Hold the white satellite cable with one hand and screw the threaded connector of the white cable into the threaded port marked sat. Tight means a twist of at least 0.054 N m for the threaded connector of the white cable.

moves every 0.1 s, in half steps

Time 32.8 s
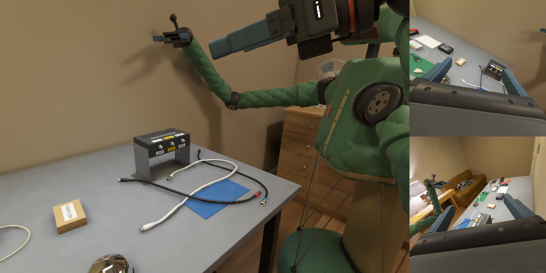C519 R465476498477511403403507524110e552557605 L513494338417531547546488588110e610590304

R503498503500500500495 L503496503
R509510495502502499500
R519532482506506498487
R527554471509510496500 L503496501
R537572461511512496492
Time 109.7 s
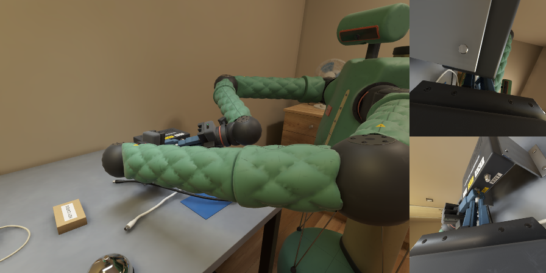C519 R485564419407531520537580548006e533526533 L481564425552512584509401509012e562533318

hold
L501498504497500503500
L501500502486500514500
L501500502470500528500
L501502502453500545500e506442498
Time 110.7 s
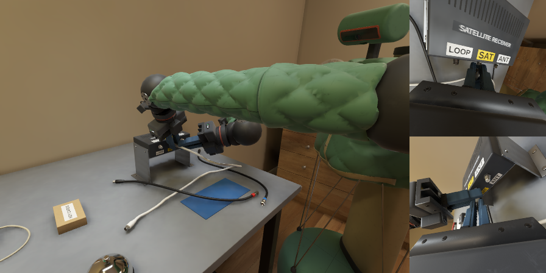C519 R485564420407531520537580548006e533527533 L480566424513589545564458565011e568508316

L497498499435502565500
L497496499438502562500
R500498504 L500494500449502551500e485452529
L501494502463502537500
L503494501482500520500
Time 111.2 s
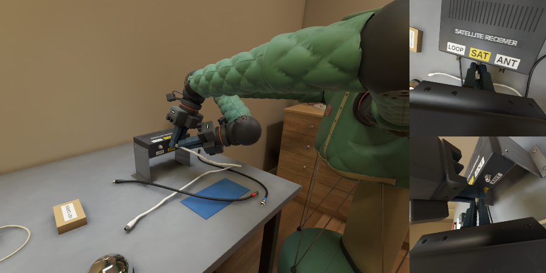C519 R484564419407531520537580548006e533526533 L479566423463593495567530568011e567492322

R501496502 L503494503495500504500
hold
L503494503
R501496504 L503494503500500500510
L503494503501500502508
hold
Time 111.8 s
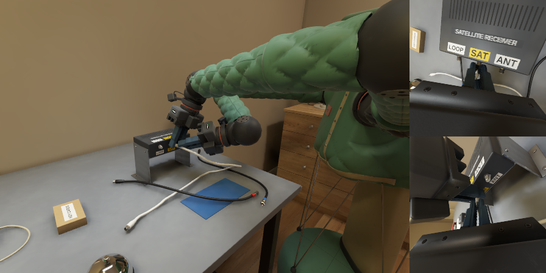C519 R484564419407531520537580548006e533526533 L479566423461592493566533567020e567492322

L503494503500500500500
L503498503503500497500
L503500503515500484500
L505500502532500467500
L505498502546500453500
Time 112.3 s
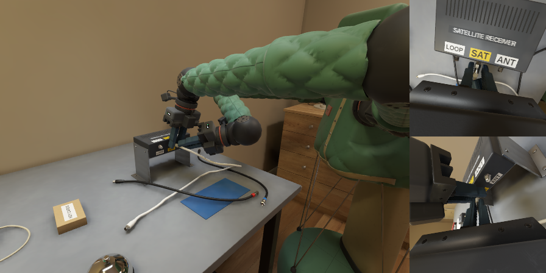C519 R484564419407531520537580548006e533526533 L480566423477597508570511570019e568495320

L504496505556500445500e500554483
L505496507561500441500
R500496504 L505494507562500443500
L506494504554500450500
L506494504544500458481
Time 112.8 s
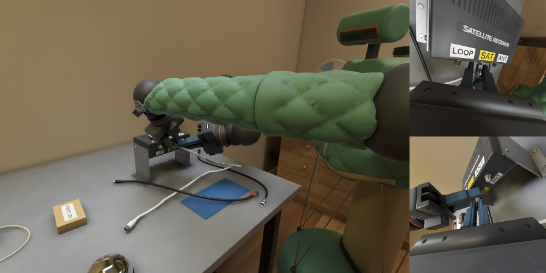C519 R484564419407531520537580548006e533526533 L480566424520583552560448560019e567510316

L504494505527500475500
L501496504509500490500
L503494503
hold
hold
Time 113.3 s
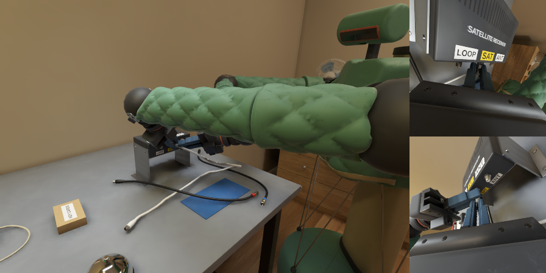C519 R484564419407531520537580548006e533526533 L481566424529574561553435554011e566514316

hold
hold
L501498502489500511500e494490507
L501498502478500521500
R501498504 L500498500475500524500
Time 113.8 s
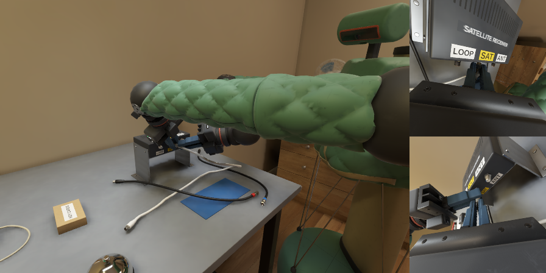C519 R484564419407531520537580548006e533526533 L480566424521582553559446560011e567511316

L500498500477500524500
L500498500475500524500
L500498500475500524500e497472510
L501498502475500524500
L501496502477500524500
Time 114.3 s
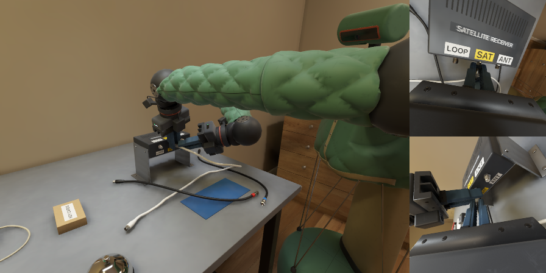C519 R484564419407531520537580548006e533527533 L480566424500595532568476569011e568503317

L501496502487502516500
hold
L503496501500500500500
hold
hold
L501496502489500511500
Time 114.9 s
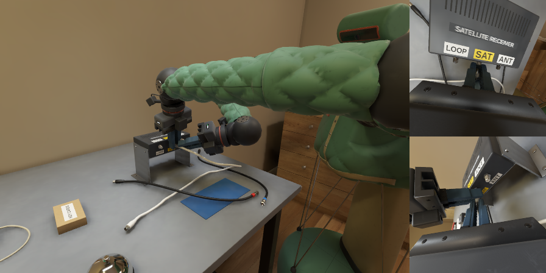C519 R484564419407531520537580548006e533527533 L480566424496596528569482570011e569501317

L501496502480500520500
L501496502475500524500
L501496502475500524500
L501496502477502524500e489478517
L501496502477502524500
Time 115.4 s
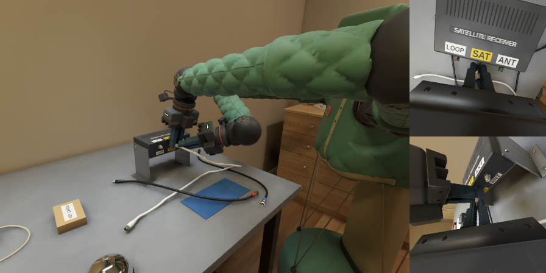C519 R484564419407531520537580548006e533527533 L479566423477597508570511571011e568495319

L501494502475500524500
L503496501477500524500
L503496501484500514500
L503496503
L503496503
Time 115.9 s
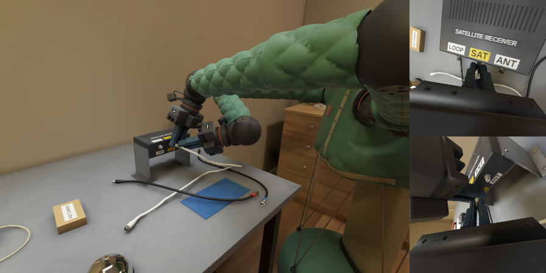C519 R484564419407531520537580548006e533526533 L479566423462592493566533567012e566491322

hold
L503496503500502500510
L503496503500502500507
hold
hold
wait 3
